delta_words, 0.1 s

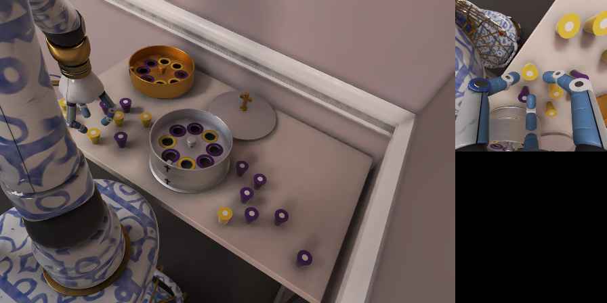R -256 587 546, 1 100 0, 38 -1 92, 43, tips 0 -29 146, 26 15 146, -25 15 146. Base. Camera 664, 11 77 63, 99 -14 0

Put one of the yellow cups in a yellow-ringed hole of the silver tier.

R left 4 down 16 cw 2 close 1t500500500i500500500m501500500 B500500500
